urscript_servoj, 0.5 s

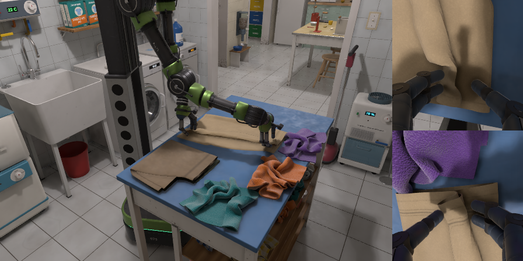R joints 13 23 55 62 -65 81, 667 -224 896, 27 23 -93, -43 -84 -33, 39, tips 0 -29 146, 12 28 147, -12 27 147. L joints -65 -2 94 19 -64 121, 263 -165 892, 25 4 -97, -41 -90 -14, 39, tips 0 29 146, 12 -27 147, -12 -27 147. Torso joints 780. Base. Camera 527 -1416 1638, -16 85 -51, 99 16 -3
servoj([0.2238, 0.3953, 0.9650, 1.0820, -1.1431, 1.4121]) # right
rq_move(176) # right
set_thumb([0.000, -0.029, 0.146]) # right
set_index([0.012, 0.028, 0.147]) # right
set_middle([-0.012, 0.027, 0.147]) # right
servoj([-1.1328, -0.0422, 1.6426, 0.3390, -1.1163, 2.1081]) # left
rq_move(176) # left
set_thumb([0.000, 0.029, 0.146]) # left
set_index([0.012, -0.027, 0.147]) # left
set_middle([-0.012, -0.027, 0.147]) # left
set_torso([0.780])
set_base([0.000, 0.000, 0.0000])

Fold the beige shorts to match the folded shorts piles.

servoj([0.2218, 0.3900, 0.9804, 1.0594, -1.1408, 1.4329]) # right
rq_move(170) # right
set_thumb([0.000, -0.031, 0.146]) # right
set_index([0.012, 0.029, 0.147]) # right
set_middle([-0.012, 0.029, 0.147]) # right
servoj([-1.1351, -0.0400, 1.6413, 0.3400, -1.1150, 2.1094]) # left
rq_move(170) # left
set_thumb([0.000, 0.030, 0.146]) # left
set_index([0.012, -0.029, 0.147]) # left
set_middle([-0.012, -0.029, 0.147]) # left
